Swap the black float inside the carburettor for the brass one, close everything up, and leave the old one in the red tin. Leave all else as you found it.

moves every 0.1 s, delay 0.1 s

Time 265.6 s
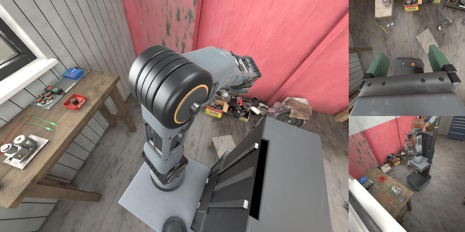C555 R562608365516584552596500471094e494535288 E438555

R500521500e500520500
R500519500e500520500
R500519500e500520500
R500519500e500520500
R500520500e500520500
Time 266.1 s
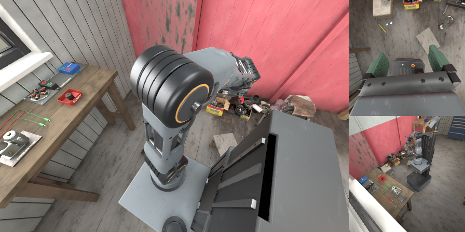C555 R562609366516584552596500471094e494535288 E438555

R500519500e500520500
R500520500e500520500
R500520500e500520500
R499521500e500520500
R500520500e500520500
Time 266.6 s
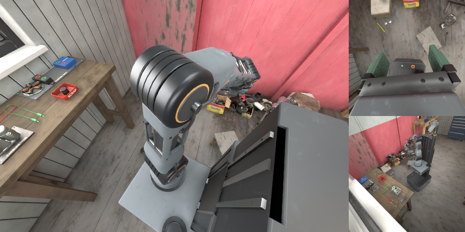C555 R562609365516584552596500471094e494535288 E438555

R500519500e500520500
R500518500e500520500
R500519500e500520500
R500519500e500520500
R500520500e500520500
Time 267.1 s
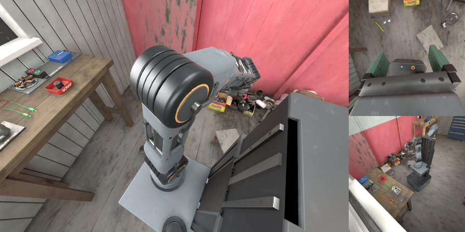C555 R562609366516584552596500471094e494535288 E438555

R500521500e500520500
R500521500e500520500
R500520500e500520500
R500519500e500520500
R500519500e500520500
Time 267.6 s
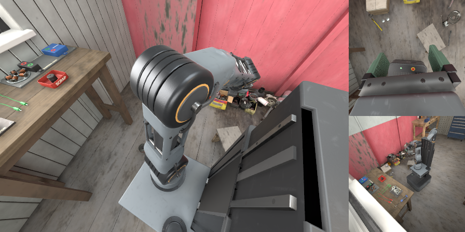C555 R562609366516584552596500471094e494535288 E438555

R500520500e500520500
R500520500e500520500
R500519500e500520500
R500520500e500520500
R500520500e500520500
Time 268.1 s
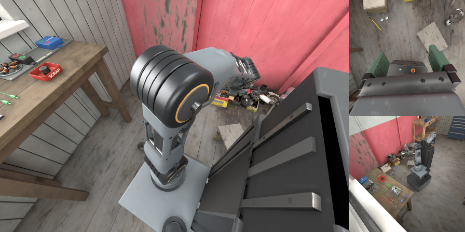C555 R562609366516584552596500471094e494535288 E438555

R499521500e500520500
R499519500e499520500
R500519500e500520500
R500519500e500520500
R500520500e500520500
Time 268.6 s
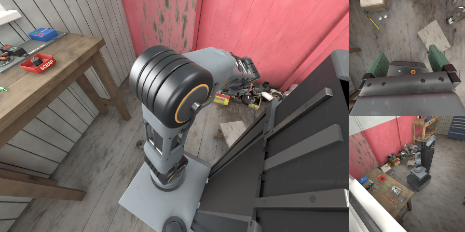C555 R562609366516584552596500471094e494535288 E438555

R500520500e500520500
R500520500e500520500
R500520500e500520500
R500519500e500520500
R500519500e500520500
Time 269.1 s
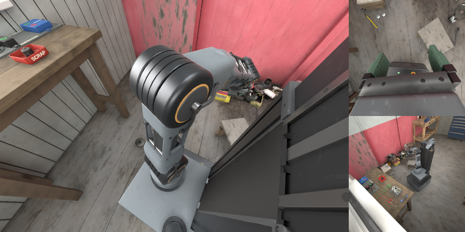C555 R562609366516584552596500471094e494535288 E438555

R500517500e499520499
R500515500e498520499
R500511500e499516499
R500508500e500509500
R500505500e500504500
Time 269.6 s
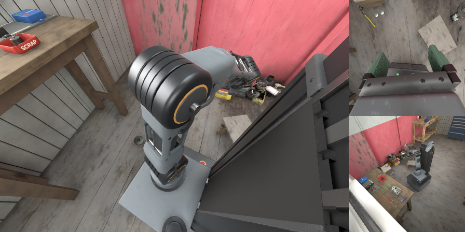C555 R562607366516584552596500471094e494535287 E438555

hold
hold
hold
R478506517500490500500
R455511535501480500500
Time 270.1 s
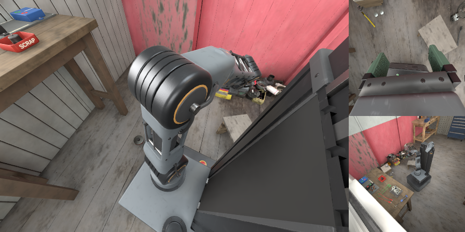C555 R561607366515584553596500473094e494535287 E438555

R447513540501477500500
R447513539502476500500
R446514536502477500500
R443517533501477500500
R442520528501477500500
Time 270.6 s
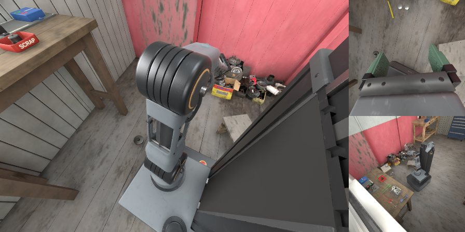C555 R532615387492583556599499516094e496535294 E438555

R442522524501478501500
R440524521500479501500
R440525518500479501500
R441527513500479501500
R441530510499480501500
